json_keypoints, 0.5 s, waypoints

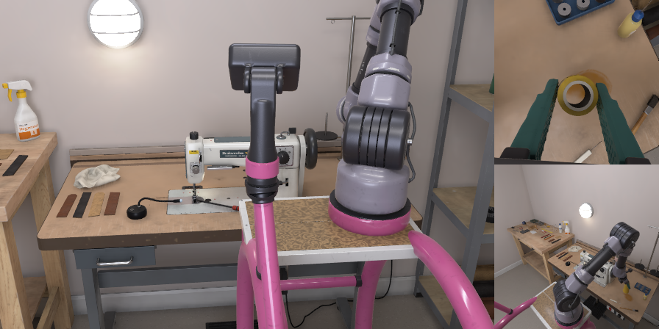R 760 -237 131, 40 -22 -89, -49 -87 0, 41. Camera -789 279 822, 91 -9 -40, -10 -100 0
{"arm": {"points": [711.8, -210.8, 237.8, 774.6, -210.4, 131.1, 745.0, -263.6, 130.8]}}

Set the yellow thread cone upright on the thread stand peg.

{"arm": {"points": [826.9, -194.9, 347.3, 888.4, -190.9, 240.5, 865.8, -243.2, 240.7]}}
